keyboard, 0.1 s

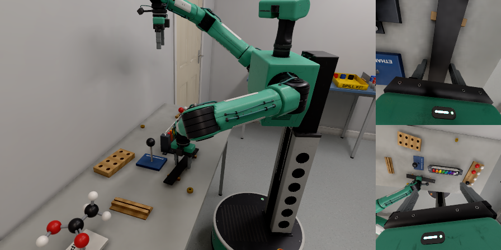R -128 166 1180, 0 100 0, 3 0 100, 110. L -13 707 961, 0 100 0, 91 0 -41, 58. Base. Camera 722, 1 45 89, 100 -2 0

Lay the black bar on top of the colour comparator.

L> s1 x22
